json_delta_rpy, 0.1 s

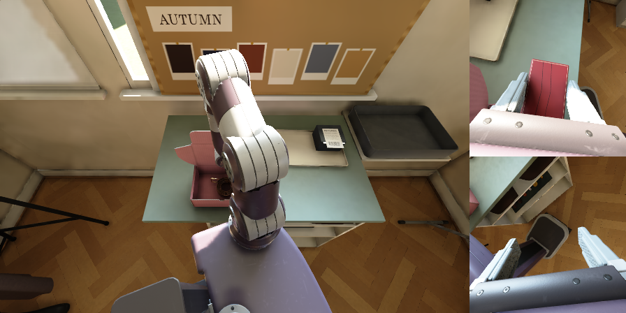R 315 -181 1094, 8 42 -90, 67 -69 -26, 94. L 192 352 956, 61 -21 -76, -33 -95 0, 63. Base. Head 70 57. Camera -36 67 1636, 19 52 -84, 94 -34 0

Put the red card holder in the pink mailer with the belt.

{"right": {"position": {"x": -0.4, "y": 0.2, "z": 0.1}}, "left": {"position": {"x": -20.0, "y": 9.2, "z": -3.2}, "grip": 0.62}}
